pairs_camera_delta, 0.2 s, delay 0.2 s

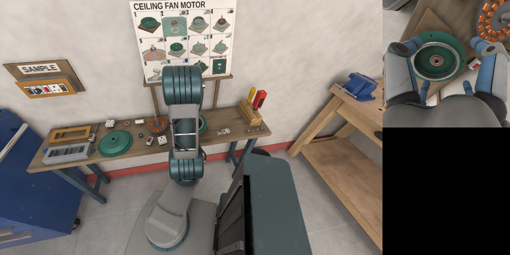R -38 -57 863, 0 54 84, -13 -83 54, 141, tips 0 -79 158, 80 0 158, 0 81 158, -79 0 158. Base. Head -78 48. Camera 706, 0 -67 -74

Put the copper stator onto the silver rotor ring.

position x=-54 y=-3 z=-17 rotation rx=+8.5 ry=-8.6 rz=-12.9 grip=-35 thumb thumb_x=+0 thumb_y=+19 thumb_z=+0 index index_x=-19 index_y=+0 index_z=+0 middle middle_x=+0 middle_y=-19 middle_z=+0 ring ring_x=+16 ring_y=+0 ring_z=+0 | base forward=+0 left=+0 turn_left=+0.0 | head pan=+0.1 tilt=+0.0
